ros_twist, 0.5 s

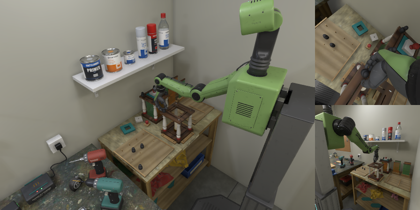R 602 -169 237, -58 4 -82, 81 -8 -58, 38, tips 15 20 124, 24 73 125, 7 73 125, -10 40 66. Base. Camera -51 728 1067, 50 -64 -58, -81 -59 -5

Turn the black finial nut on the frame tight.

twist: {linear: {x: -0.005, y: 0.006, z: 0.000}, angular: {x: 0.03, y: 0.01, z: 2.14}}
gripper: {position: 0.038}
thumb: {thumb_x: 0.000, thumb_y: 0.000, thumb_z: 0.000}
index: {index_x: 0.000, index_y: 0.000, index_z: 0.000}
middle: {middle_x: 0.000, middle_y: 0.000, middle_z: 0.000}
ring: {ring_x: 0.000, ring_y: 0.000, ring_z: 0.000}
cmd_vel: {linear: {x: 0.000, y: 0.000}, angular: {z: 0.000}}
